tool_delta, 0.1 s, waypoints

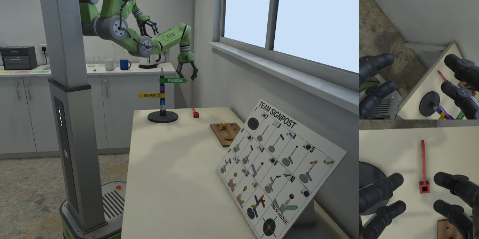R 48 333 1586, 11 99 4, 99 -12 10, 33, tips 19 -25 147, 18 25 147, -18 25 146, -18 -24 146. L -184 129 2017, 57 81 -14, 68 -56 -47, 55, tips 18 36 146, 18 -36 146, -18 -36 147, -18 36 146. Base. Camera 538, 0 34 94, 100 0 0

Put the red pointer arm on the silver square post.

R484523606506497498501t500500500i500500500m500500500r500499500 L501500501501500501501t500500500i500500500m500500500r500500500 B500500500
